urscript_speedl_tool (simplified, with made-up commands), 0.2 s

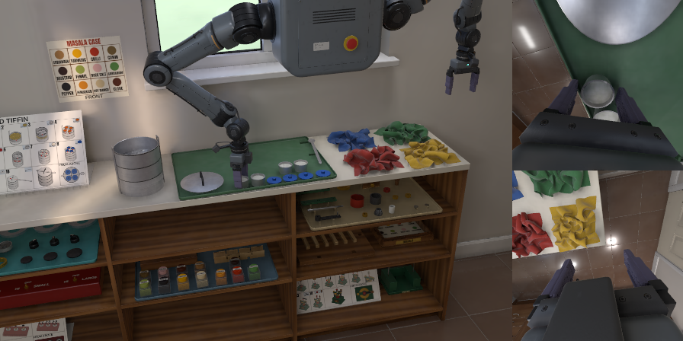R 776 697 2006, 0 100 0, 98 0 22, 94. L -97 949 1794, 0 100 0, 26 0 97, 70. Base. Camera 1822, -2 45 89, 100 4 0

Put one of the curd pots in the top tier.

right: speedl(in_tool([0.000, 0.000, 0.000, 0.00, 0.00, 0.00]), a=5)
right: rq_move(0)
left: speedl(in_tool([0.000, 0.000, 0.000, 0.00, 0.00, 0.00]), a=5)
left: rq_move(134)
set_base([0.000, 0.000, 0.00])
